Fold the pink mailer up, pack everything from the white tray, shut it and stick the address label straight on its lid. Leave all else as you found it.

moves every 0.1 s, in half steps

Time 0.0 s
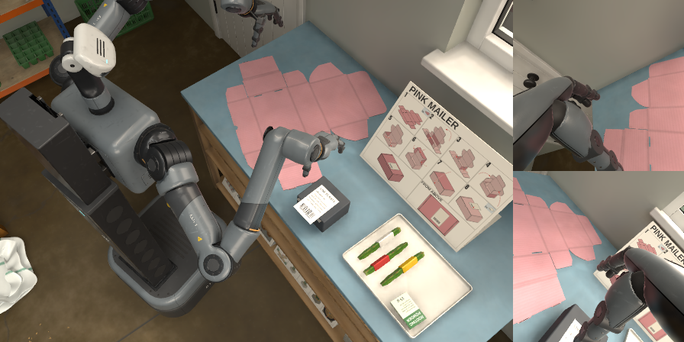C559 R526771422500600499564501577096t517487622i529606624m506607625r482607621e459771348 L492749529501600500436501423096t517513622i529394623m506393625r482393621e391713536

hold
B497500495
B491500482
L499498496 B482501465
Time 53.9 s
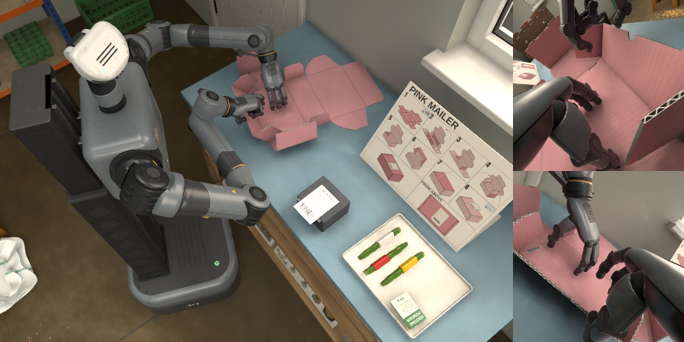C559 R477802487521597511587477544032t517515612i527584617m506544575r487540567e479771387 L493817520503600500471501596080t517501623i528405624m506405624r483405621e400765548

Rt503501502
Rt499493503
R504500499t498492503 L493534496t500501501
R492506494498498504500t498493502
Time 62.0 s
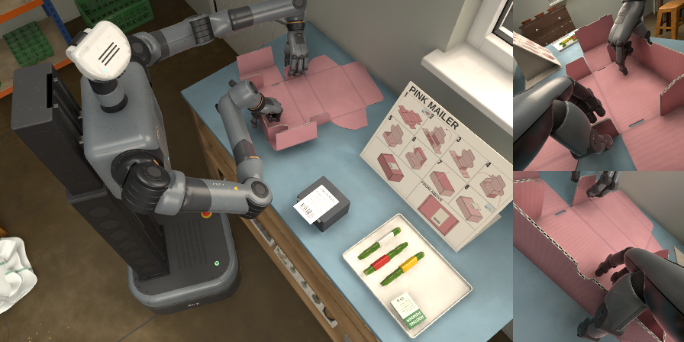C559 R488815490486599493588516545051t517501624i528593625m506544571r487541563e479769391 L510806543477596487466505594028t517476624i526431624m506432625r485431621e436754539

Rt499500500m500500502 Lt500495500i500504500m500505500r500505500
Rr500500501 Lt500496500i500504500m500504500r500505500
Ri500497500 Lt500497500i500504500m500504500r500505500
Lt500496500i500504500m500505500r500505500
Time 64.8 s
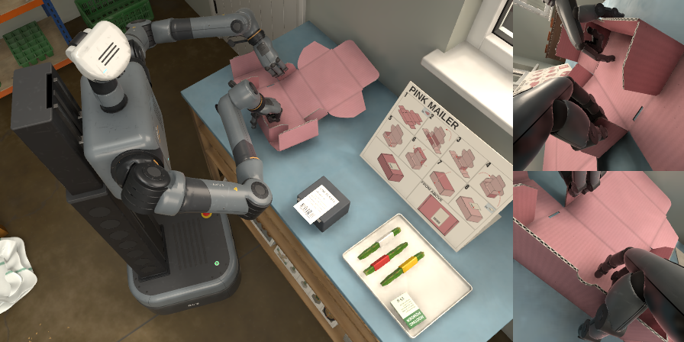C559 R487815490485599494587516546050t516500623i527590625m506544574r487540565e479769391 L499806539550586512469504595000t515462623i524447624m506448624r487448621e383765549

L479520492511500468500
L479524492511500468500t505488496
L479524495502502482500
L480526497490506501500
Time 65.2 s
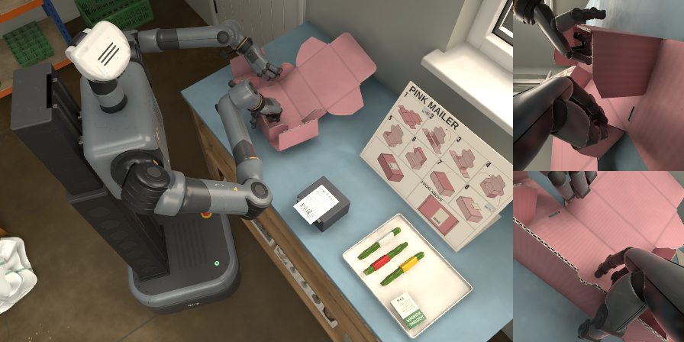C559 R487815490485599494587516546050t516500623i527590625m506544574r487540565e479769391 L496808538567572517471505596000t515463623i524447623m506448624r487448621e371769543

L483528497483510514500
L486528497481512518500i500502500
L490522498486508511500t501491496i500503499
L490518498
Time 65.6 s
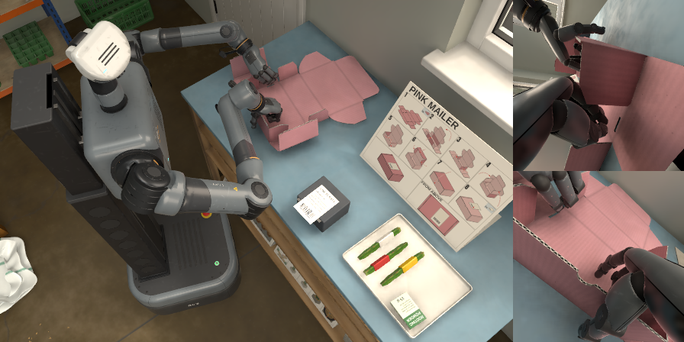C559 R487815490485599494587516546050t516500623i527589625m506544574r487540565e479769391 L492813536561579504477514596000t517458622i524448624m506449623r487450620e373770543

L493516498t501492497m500502500
L496514498500500503500
L500510500
L501508501
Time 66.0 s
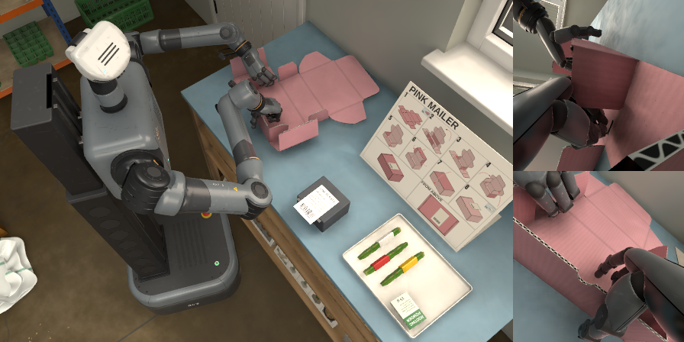C559 R487815490485599494587516546050t516500623i527590625m506544574r487540565e479769391 L490815536560580503477514596000t517459622i524448623m506450624r487450620e373770543

Lt501495499i500502500m500500499
Lt501501501i500499501m500499501r500499501
hold
R502518496 L501500501498496507500t500502500i500498500m500497501r500497501
R502522496 L499490501495492518500t500508501i501492501m500490501r499491500
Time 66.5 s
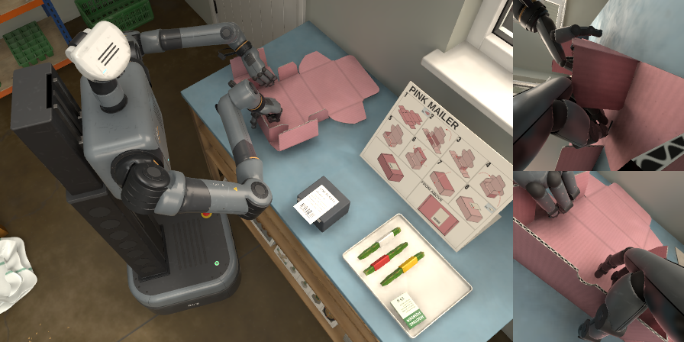C559 R487815490485599494587516546050t516500623i527590625m506544574r487540565e479769391 L490815536559581503476514596000t517460623i524447624m506449624r487449621e373769544

R502524496 L500482500494490525500t500514501i501486501m500487500r499484501
R502528496 L501480501495490530500t500515501i501485501m500486500r499487500
L504482504493492531500t500510500m500489500r499491500
R502528496 L507484504492494532500r499494499
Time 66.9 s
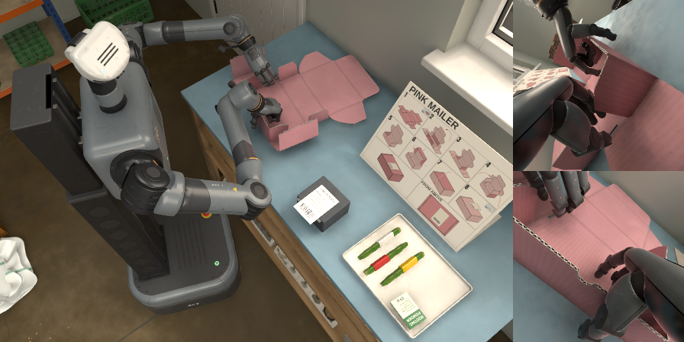C559 R487816490486599495588515546050t516500623i527589625m506544574r487540565e479769391 L489811536539592503466512593026t517475624i525432625m506433625r486434621e378764548

L508488503492496532500
L510488505492498532500
L511488506492498532500
L513488505491498534500
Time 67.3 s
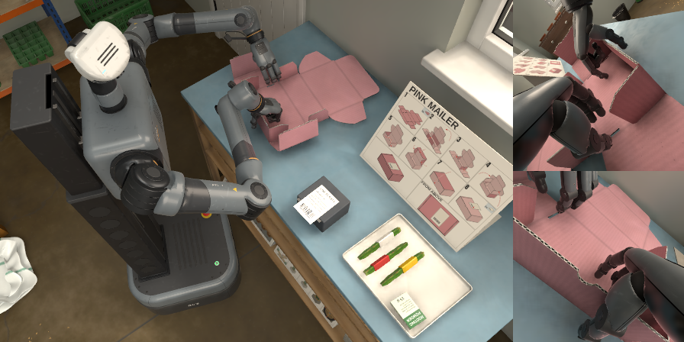C559 R488816490487599495588514546050t516500623i527589625m506544574r487540565e479769391 L490808536515599497461508592029t517476624i526430625m506430625r485430621e389760551

L513490505489498532500
L514492506491500531500
L527496513492500527500
L549500523494500520500
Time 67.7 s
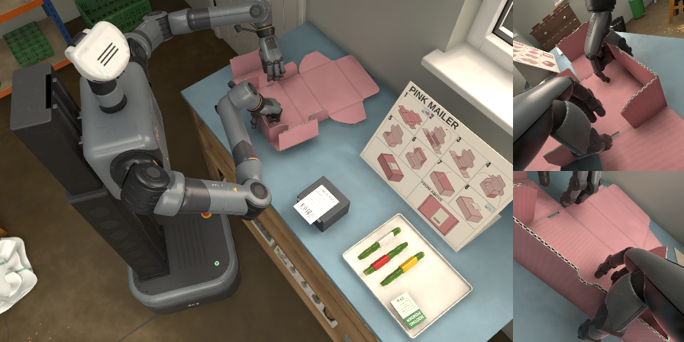C559 R488816490487599495588514546050t516500623i527589625m506544574r487540565e479769391 L491806537495599491459506591029t517476624i526430625m506430625r485430621e402759551

L563504529495500513500
L567506530495500510500
L549506523497500508500
hold
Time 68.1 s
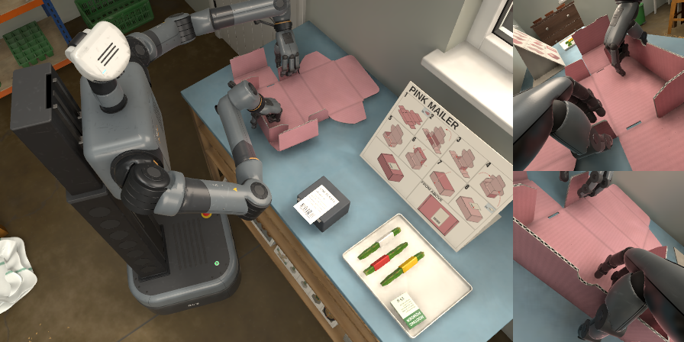C559 R488816490487599495588514546050t516500623i527589625m506544574r487540565e479769391 L503806542485598486458506591029t517476624i526430625m506430625r485430621e421758546

L505504506
L503504503
hold
hold
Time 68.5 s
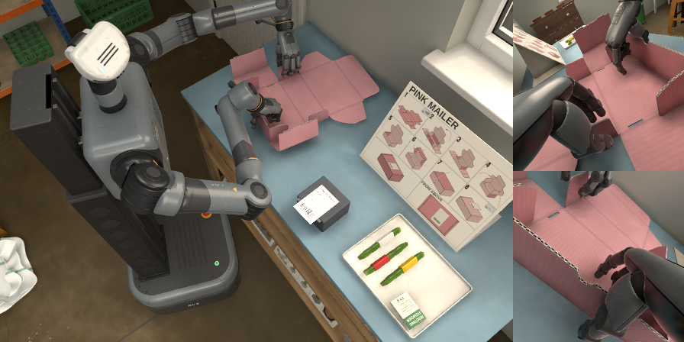C559 R488816490487599495588514546050t516500623i527589625m506544574r487540565e479769391 L504806543484598487458505591029t517476624i526430625m506430625r485430621e421758546

hold
L504506504
hold
hold
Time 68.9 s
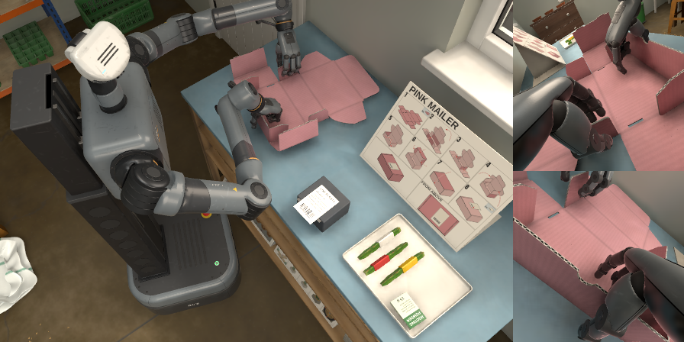C559 R488816490487599495588514546050t516500623i527589625m506544574r487540565e479769391 L504806543484598487458505591029t517476624i526430625m506430625r485430621e422758546

Lt500498500i500502500m500501500
Lt500493500i499507500m500506500r500504500
Lt500494500
Lt500495500i499507500m500506500r500504500
Lt500495500i499507500m500506500r500504500
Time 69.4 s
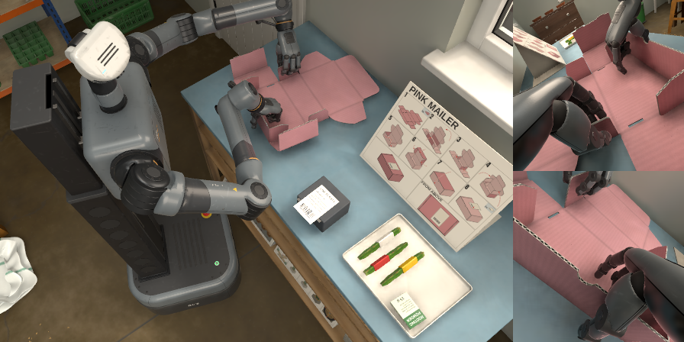C559 R488816490487599495588514546050t516500623i527589625m506544574r487540565e479769391 L504806543484598487458505591017t517470624i525437625m506436625r486433621e422758546

Lt500495500i499507500m500506500r500504500
Lt500495500i499508500m500506500r500504500
Lt500495500i499507499m500506500r500504500
Lt500495500m500506500r500504500
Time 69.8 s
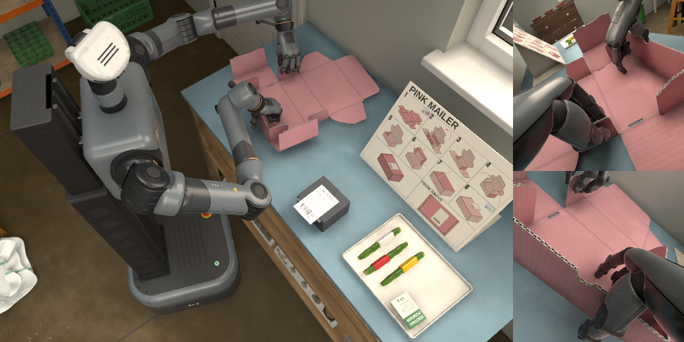C559 R488816490487599495588514546050t516500623i527589625m506544574r487540565e479769391 L504806543484598487458505591006t517466624i524445626m506442625r486438621e422758546

Lt500495499m500506499r500504500
Lt501493497i500506498m500502498r501507500
Lt502481492i499513495m500504497r501512500
Lt504470486i498519491m500507495
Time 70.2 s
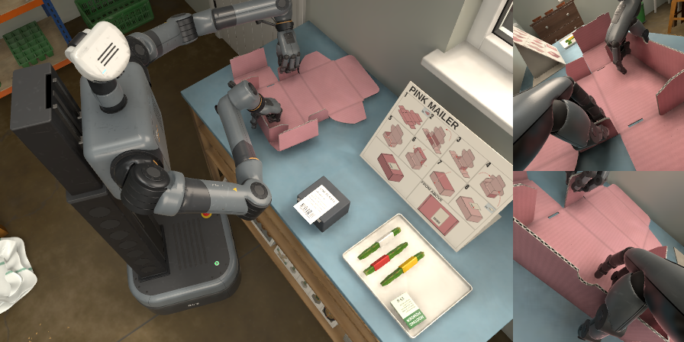C559 R488816490487599495588514546050t516500623i527589625m506544574r487540565e479769391 L504806543484598487458505591000t517462623i524448625m506446624r487446621e422758546

L500502500503500492500t504469485i498520490m500508496r501509498
L490500495509500478500m500508496
L480498494514500471500r501508496e416502527
L479500492515500466500
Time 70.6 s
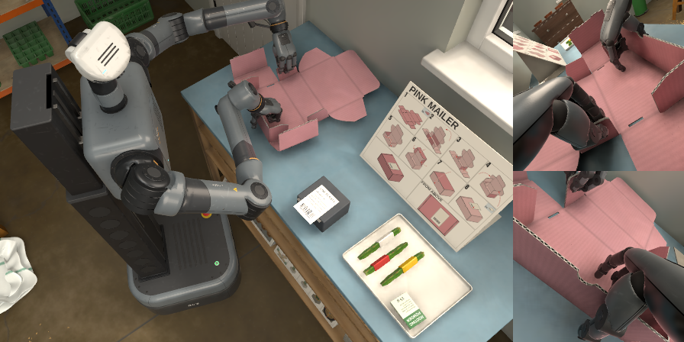C559 R488816490487599495588514546050t516500623i527589625m506544574r487540565e479769391 L502806542498600494459505591000t516462623i524449625m506447624r487448622e411759550

L480502491515500466500t505469485
L479502492514498468500
L479506492514498468500
L479508492515500466500
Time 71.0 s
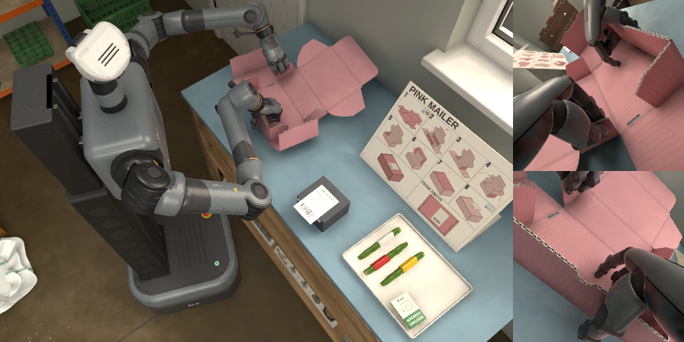C559 R488816490487599495588514546050t516500623i527589625m506544574r487540565e479770391 L499805540520598504460505591000t516462623i524449625m506447624r487448622e393759552

L478508491514500468500
L478510491514500468500
L479512492515500466500t506469485m500506497
L479514492514500465500
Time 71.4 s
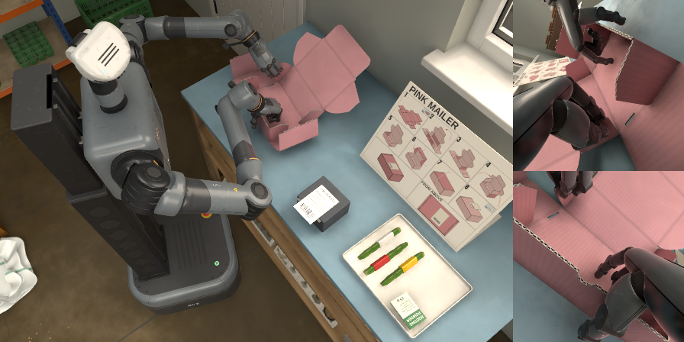C559 R488816490487599495588514546050t516499623i527588625m506544574r487540565e479770391 L495806538547587516462504592000t516462623i524449625m506447624r487448622e377761550

L480516494514500465500
L480518494515498466500
L486514497511498476500
L494508500505500490500
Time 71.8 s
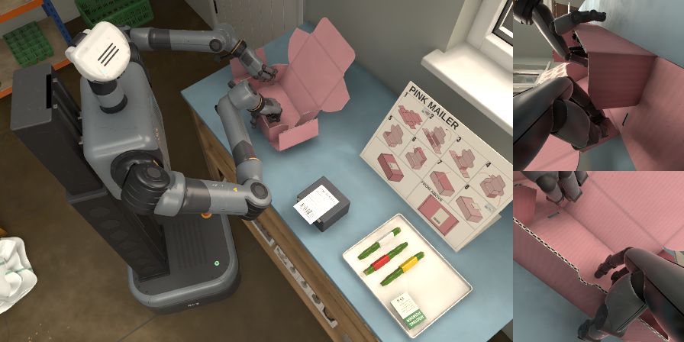C559 R488816490487599495588514546050t516499623i527589625m506544574r487540565e479770391 L491808537565573523462504593000t516462623i524449625m506447624r487448622e365764544

hold
Lr501509495
hold
L496510501496502504500t505473488i499517493m500505498r501508496
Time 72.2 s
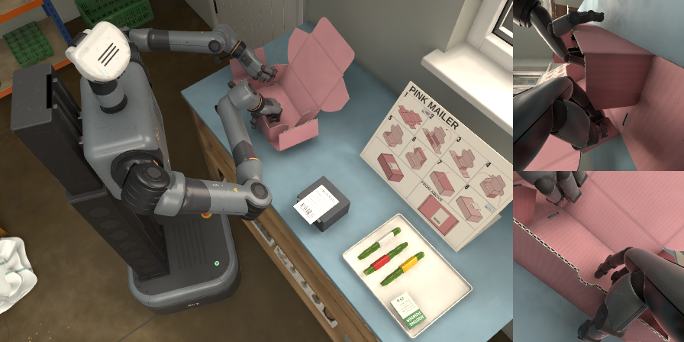C559 R488816490487599495588514546050t516499623i527588625m506544574r487540565e479770391 L491808537566571524463504593000t516462623i524449625m506447624r487448622e365764544

L489516497487504510500t505476489i499515493m500504498
L485524495480508514500t505478491i499514494m500503499r501507496
L484530498478510515500t505479491i499513494m500502499
L486530500483506514500t506480492i499512495r500506497
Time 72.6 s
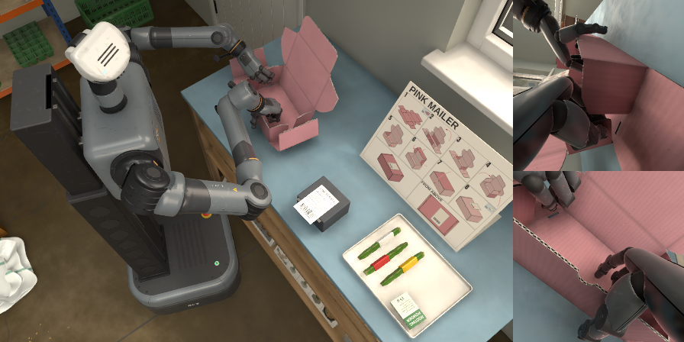C559 R487816490487599495588514546050t516499623i527589625m506544574r487540565e479770391 L488811536562578511468512594000t515463623i524449625m506447624r487448621e366765544

L487530498i499511495r500505497
L490530498t507481493m500501500
L493526498
L496522501r500504498
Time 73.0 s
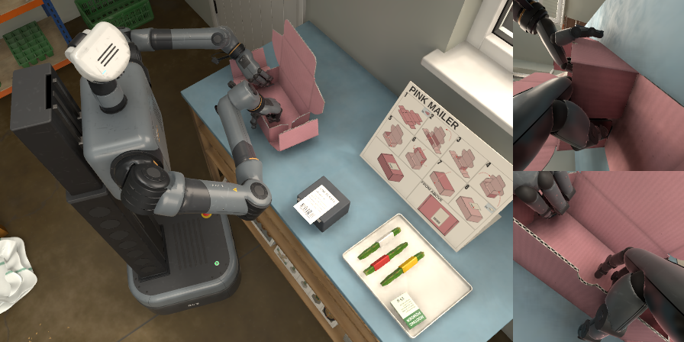C559 R487816490487599495588514546050t516499623i527589625m506544574r487540565e479770391 L487814535561579509468513594000t515462623i524449625m506447624r487447620e366766544

hold
Lt507482494m500502499
Lr500504498
Lt507483494
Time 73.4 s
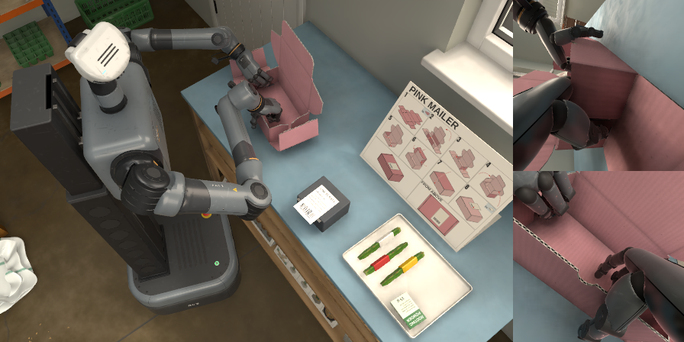C559 R487816490487599495588514546050t516499623i527589625m506544574r487540565e479770391 L487814535560579509468513594000t516462623i524448625m506447624r487446620e366766544

R500516492491494505500
R498496483491484505500
R495470483494486503500
R489438491501494499500t500498500i500503500m500500501r500500501 L499512501499500501500
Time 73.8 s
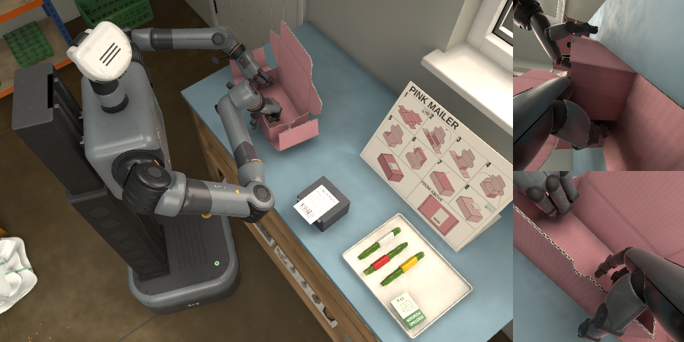C559 R486811487487599492583516553050t516501624i528590625m506544574r487540565e481768388 L487815535560579509468513594000t517462623i524448625m506447624r487446620e366766544

R490444495e511480497
R497474500499500499500r500500501 L497512503
Rt501499500
hold
